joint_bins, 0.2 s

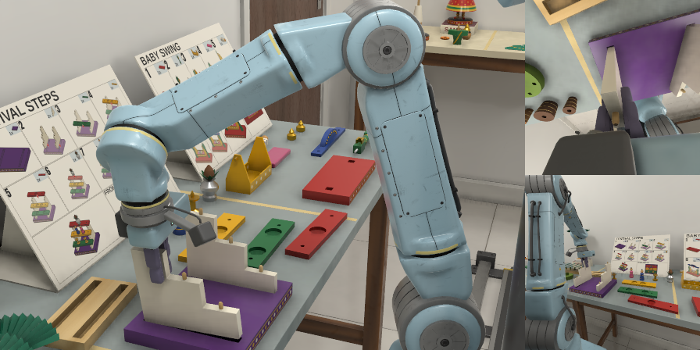R joints -19 10 7 109 -28 79 6, 420 150 113, -5 -10 -99, -1 -99 10, 11. Torso joints 323. Camera -41 933 617, 34 -86 -37, -93 -37 0

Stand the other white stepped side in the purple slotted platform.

129 128 128 129 130 125 128 0 128
